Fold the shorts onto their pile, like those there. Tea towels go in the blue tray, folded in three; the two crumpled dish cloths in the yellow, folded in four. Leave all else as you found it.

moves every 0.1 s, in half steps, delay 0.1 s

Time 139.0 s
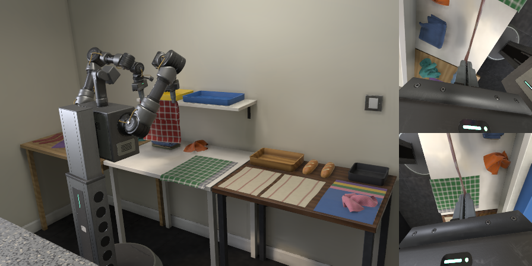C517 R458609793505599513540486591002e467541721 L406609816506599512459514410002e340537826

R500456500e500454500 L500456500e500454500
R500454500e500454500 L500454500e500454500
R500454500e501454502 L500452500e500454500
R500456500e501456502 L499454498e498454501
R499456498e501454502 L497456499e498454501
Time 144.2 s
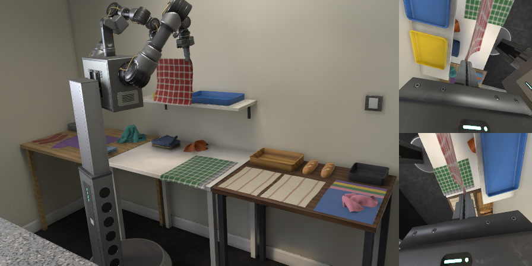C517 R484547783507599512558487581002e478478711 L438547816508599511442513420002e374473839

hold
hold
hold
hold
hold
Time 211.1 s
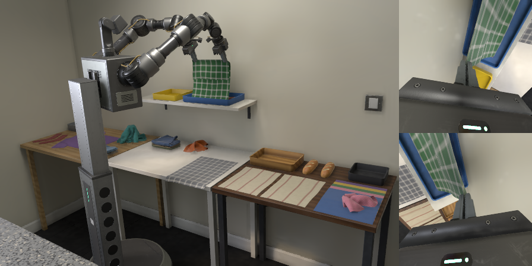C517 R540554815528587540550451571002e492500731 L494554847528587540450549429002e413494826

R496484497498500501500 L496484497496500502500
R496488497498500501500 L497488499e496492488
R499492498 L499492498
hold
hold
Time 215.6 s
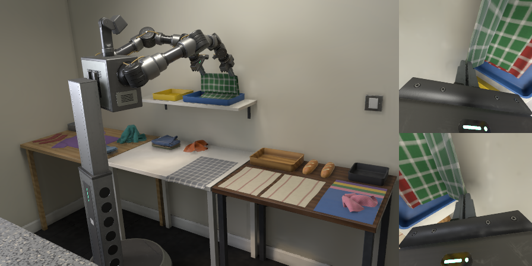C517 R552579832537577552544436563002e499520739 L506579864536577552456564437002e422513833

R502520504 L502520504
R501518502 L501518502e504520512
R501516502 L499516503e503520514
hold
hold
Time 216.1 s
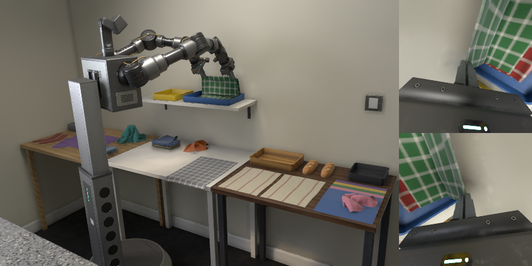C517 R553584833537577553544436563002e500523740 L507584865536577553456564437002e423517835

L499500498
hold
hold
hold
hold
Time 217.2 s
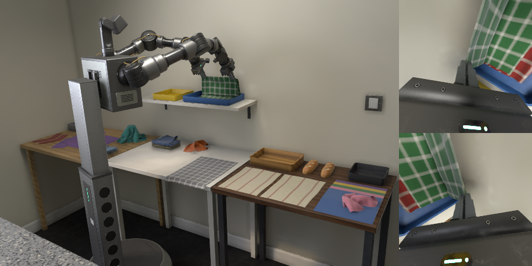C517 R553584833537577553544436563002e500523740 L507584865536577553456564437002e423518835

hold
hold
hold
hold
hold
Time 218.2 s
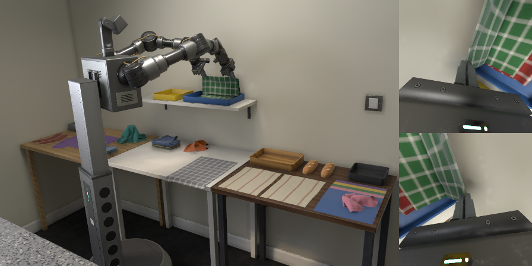C517 R554584835539574555542433561002e500524741 L509584867539574555457567439002e423519836

R500508500 L498508501502500499500
R497514495 L497512495
R496516493 L496516493
R495516494 L495516494
R495512494 L495514494
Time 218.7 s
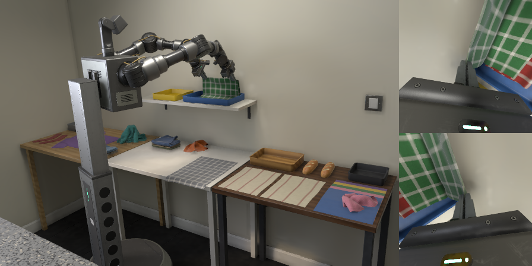C517 R554587834539573556542432560002e502526739 L508587867539573556458568440002e423521838

R495510494 L494510492
R494510492e504496489 L493510490
R493510490e504494489 L491510491
R492508488 L491510491
R492510488 L493510490
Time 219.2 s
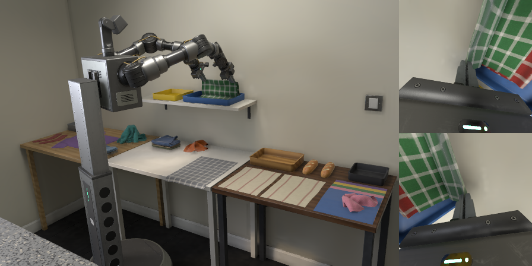C517 R553590833539573556542432560002e503526737 L507590865539573556458568440002e423521838

R491510491 L493510490
R494510492 L493510490
R494510492 L494510492
R493512490 L493512490
R490512489 L491512491
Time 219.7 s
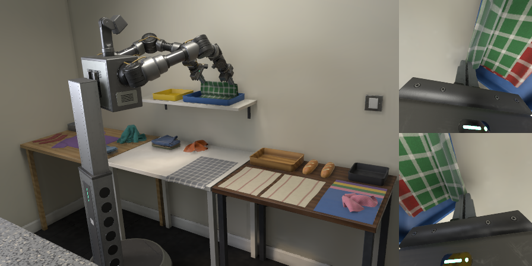C517 R551592830539573556542432560002e504526734 L505592862539573556458568440002e423522839

R492512488 L490512489
R492510488 L492512488
R493510490 L492512488
R491512491 L492510488
R491512491 L493510490
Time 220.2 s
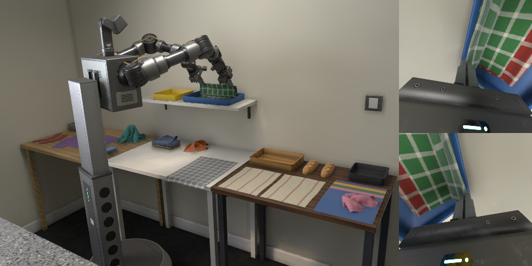C517 R549595828539573556542432560002e506526732 L503595860539573556458568440002e423523840

R493510490 L493510490
R493508490 L493510490
R493510490 L494510492
R494508492 L495508494
R496508493 L495508494
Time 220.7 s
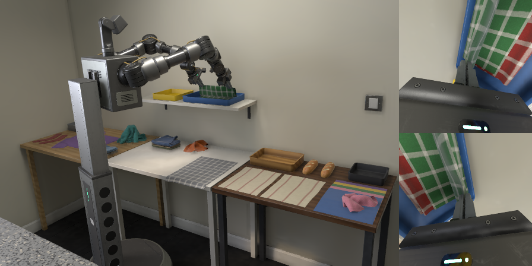C517 R547598825539573556542432560002e507527729 L502598858539573556458568440002e423523840

R496506496 L495506494
R496504497 L496504496
hold
R499500498
hold
hold
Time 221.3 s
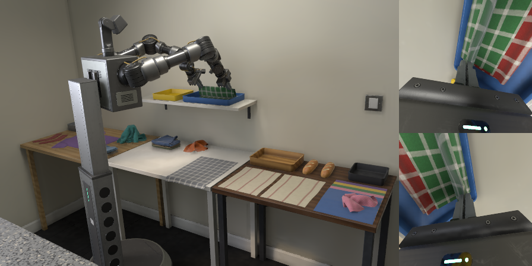C517 R547599824539573556542432560002e508527728 L501599857539573556458568440002e423524840

hold
R497502499 L499502498
R496504496 L496504496
R495506494 L494508492
R494506492502500499500 L493508490
R493508490 L493510490
R492510488 L491510491502500499500
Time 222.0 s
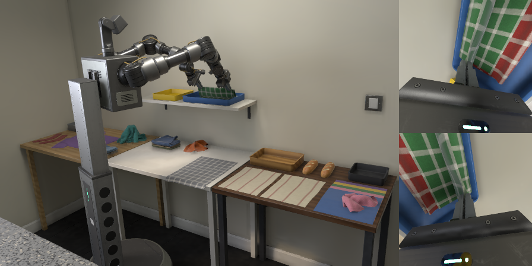C517 R546600824539573556542432560002e508528727 L500600855539573556458568440002e423524840

R490512489 L490512489e502500495
R490512489502500499500 L489514488e504500494
R489512488 L491512487
R491512487 L489512488
R490514489 L492512488502500499500
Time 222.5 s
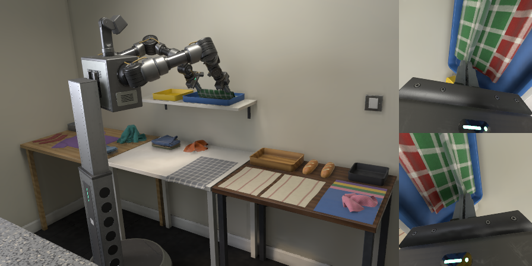C517 R544603821540572557541431559002e509529724 L498603853540572556458569441002e424525839

R493512490 L492512488
R491512491502500499500 L493512490
R492512488e503500487 L490512489
R491514487 L490514489
R491512487 L489514488502500499500
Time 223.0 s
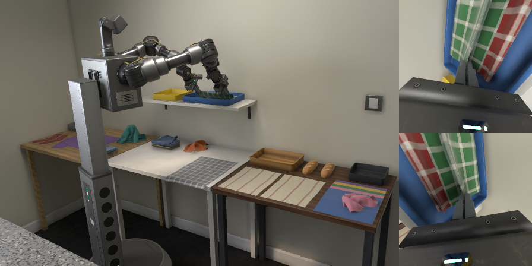C517 R542606818540572557541430558002e511530721 L496606850540572557459570441002e425526839

R490514489502500499500 L492514488
R491514491 L492514488
R493514490 L493514490
R494512492 L493512490
R494510492 L495510494502500499500
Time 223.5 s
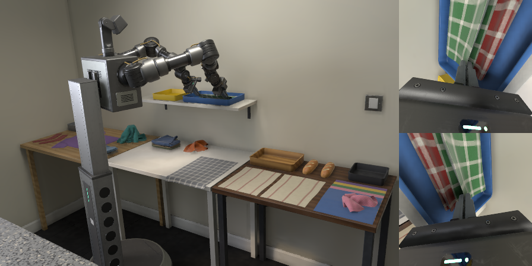C517 R540610815540571558541429558002e511532719 L494610847540571558459570442002e426528838

R495506494 L496506496
R498504496502500499500 L496504497
L497500499
R500500500
hold
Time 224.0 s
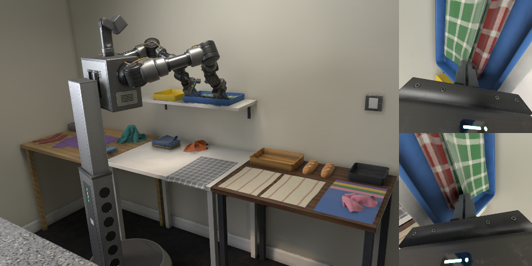C517 R539611814541570558541429557002e512533718 L493611846541571558459571442002e426529837

hold
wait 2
R497500499500500500510 L499500498500500500506
R497500499498500501508 L499500498500500500508
hold
R500496500 L497498499497500499503
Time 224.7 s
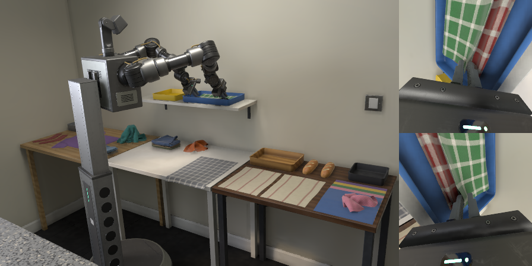C517 R539611814540571558541430558010e512533718 L493611846540571558459571442010e426529837

R499498498500500500504
R499498498498500501508 L497496499498498501504
R496498497
R496496497498500501500 L498496496498500501500
R496496496498500501500 L497496495
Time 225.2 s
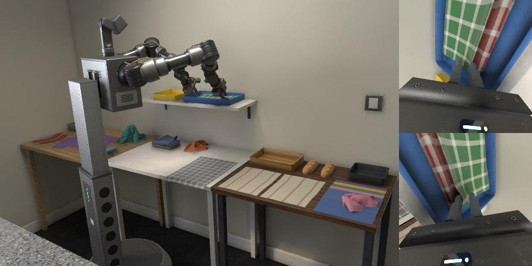C517 R538611814540572557541430559018e512532718 L493611846540572557459570441017e426529838

R496494496498500501500 L496494496498500501500
R495490494498500501500 L495492494496500502500e499484494
R493488490496500502500 L494490492e497476490
R492486488 L492486488496500502500e496472488
R491486487496500502500 L489484488497500504500e495474489
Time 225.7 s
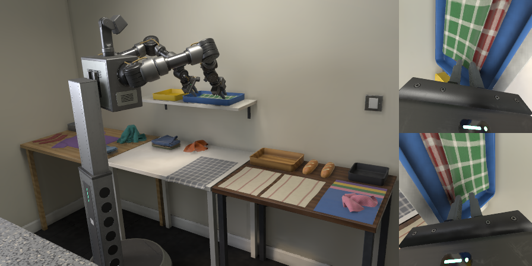C517 R537609812539573556542432560018e512530717 L492609844539573556458568440017e425526837

R488482486496500502500 L488482486497500504500e494476492
R488482486496500504500 L488482486496500502500e494480496
R488482486496500504500 L487482484495500503500e494478496
R487480484495500503512 L487480484495500503512e492472493
R487478484495500503500 L487478482494500505500
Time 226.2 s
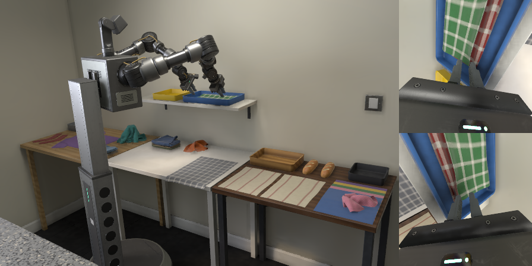C517 R535605809537576553544435562018e511526715 L489605841538576553457565437017e424520836

R486476480494500505500 L486476480494500505500
R485472479492500506500 L484472481492500506500
R484470477490500507500 L483470480490500507500e485466496
R481468476488500508500 L481468476488500508500e482454487
R478468475488500508500 L479468472488500508500e482458487
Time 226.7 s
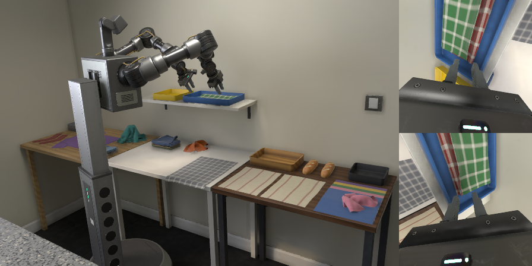C517 R531598803534581548547441566030e509520713 L485598836534581548454559433029e421513835

R477468471488500508500e484460495 L477468469488500508500e481466494
R477470467487500509505 L477470467487500509506e481466494
R477472458485500510500 L477472458487500509500e484468490
R476474447485500510510 L475474450485500510511e489474488
R476474436483500511500 L476476436483500511500
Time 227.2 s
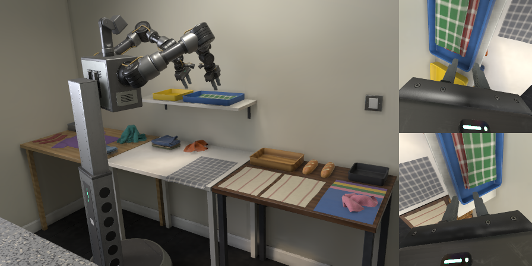C517 R525591795527588539551453572040e506511710 L480591827528588539450548428040e417504832

R478476430483500511506 L478476430484500513505e494476474
R484480437485500510500 L483480435488500511500e496480471
R487484448488500508500 L487484448488500508500e498486479
R492492471494500505500 L494490470
R497498490
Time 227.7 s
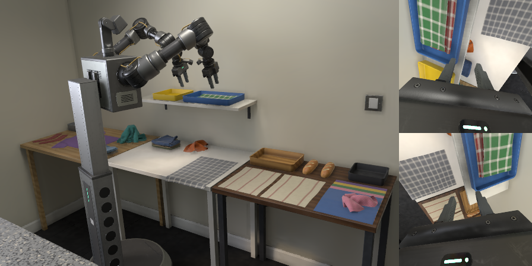C517 R521586780520594529554465577046e503505702 L475586812520594528447535423045e415499827

hold
hold
hold
L499500498
hold
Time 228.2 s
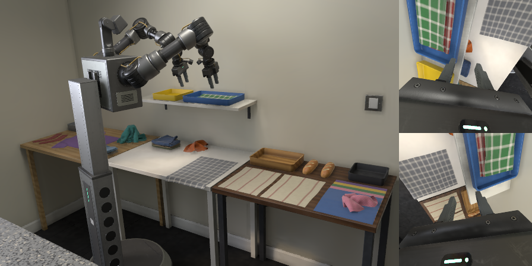C517 R521586780520594528554466577046e503505701 L475586812520594528446534423045e415498827

R499500498 L498500496
hold
hold
hold
R492508479496500502500 L492506479496500502500
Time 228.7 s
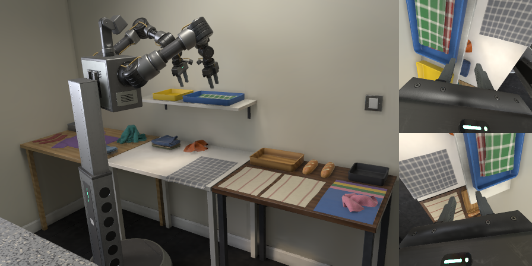C517 R521586780520594528554466577046e503505701 L475586812520594528446534423045e415498827

R483516457491500505500 L484516459490500503500
R475524432488498508500 L474526435485500501500
R473528420488498511500 L468530424482500500500
R469536412486498512500 L465534417480502501500
R468540411485498510500 L466540414479502504500
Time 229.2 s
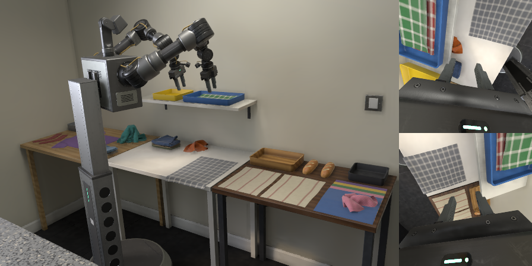C517 R516591767514597521555475580046e504506694 L470591799519596518446526420045e417501828

R472544418485498510500 L469544421479502504500e518528500
R480546429487500509500e515534463 L476546431481502503500
R486550442488500508500 L484548446485500501500
R492554453491500505500 L490552454487500500500
R495560460493500504500 L494560461488500499500
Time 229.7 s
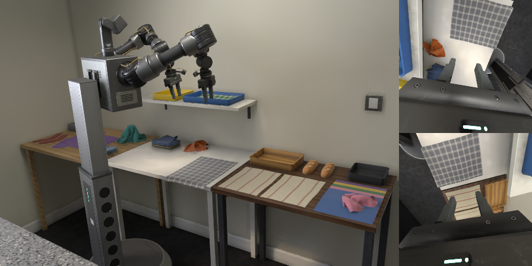C517 R511602749507599510556487582046e507513684 L464602782518598503445513417045e422508828

R496566462494500505500 L495566464490502498500
R495572464494500505500 L497572463490502498500
R497576463493500504500e520560490 L497576463490500498500
R498582465493500504500e520566490 L498582465490500498500
R499584467493500504500e517562494 L500586469490500498500
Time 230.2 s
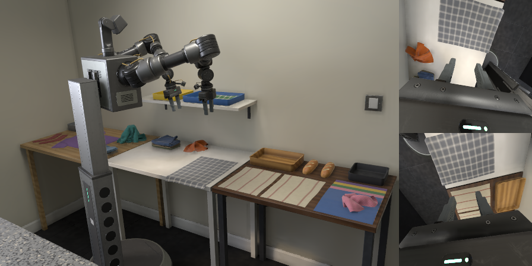C517 R510619739503600505556494583046e511524681 L463619772519598495445506417045e428522827

R499586471496500504500e513560495 L499588471490500498500
R498588474496500502500e513570491 L498588474493500499500
R499590476496500502500 L499588476493500499500
R500588478496500502500 L500588478495500498500e512594496
R499588480e505570493 L497588481e511596499
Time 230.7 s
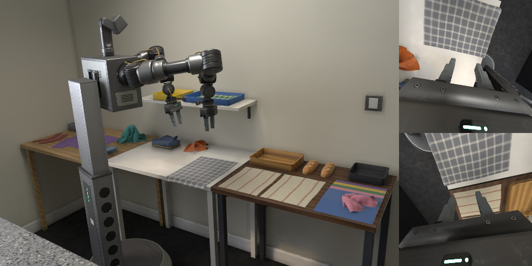C517 R510641732501600500556499583046e515540679 L463641766519597488445501417045e434541825

R499586485e504572494 L497588486497500499500e503598496
R498586487 L498586487e496604500
R498590487 L495592487e488618499
R496594488 L495594489e482618496
R497598490 L495598489e478610491
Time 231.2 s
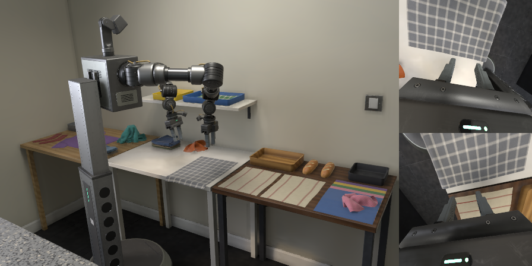C517 R510663729500600500556500583046e516556680 L463663762520597487444500417045e434566824

R498598492 L495598491e474604488
R498596492 L495598491e470596486
R498590492 L496592493e470586484
R497582495e488560511 L496584493e469576482
R498572496e486560503 L497572495e473562482
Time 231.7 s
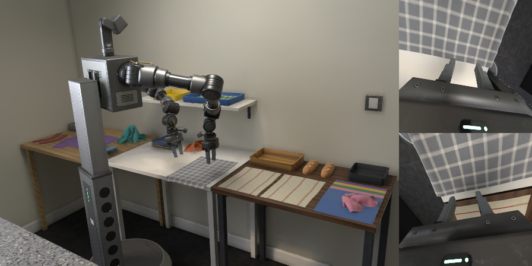C517 R509687727500600500556500583046e515571684 L462687760520597487444500417045e427591821

R498560496e487552505 L498560496
R499548498 L501546497e483538484
R500540500 L503538496e480536488
R500534500 L504532498e483530488
R501530502 L504528498
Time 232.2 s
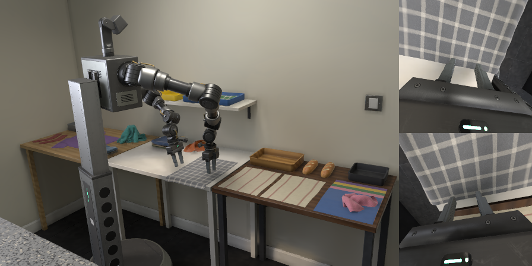C517 R509701726500600500556500583046e512583686 L462701759520597487444500417045e422604817

R498528501 L504524498
R500524500 L503522496
R499520498 L504518498
R500512500 L502512499e492512493
R498506501 L499506498e494510496
